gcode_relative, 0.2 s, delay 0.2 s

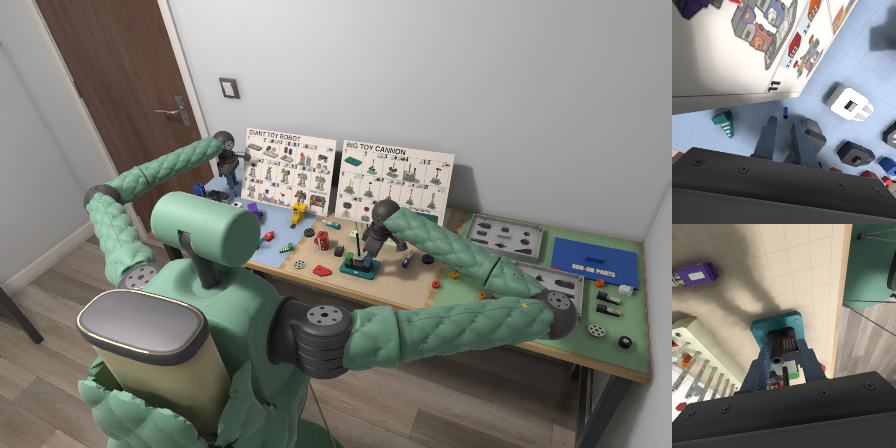R 552 -184 66, 2 30 -95, -100 8 0, 37. L 840 526 62, -1 7 -100, -98 -18 -1, 21. Camera -435 -554 1058, 71 34 -62, 36 -93 -10

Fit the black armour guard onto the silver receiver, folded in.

T1 G91 G1 X0.7 Y0.8 Z-1.3 A0.0 B0.0 C0.0 S30.4
T2 G91 G1 X0.0 Y-0.1 Z0.0
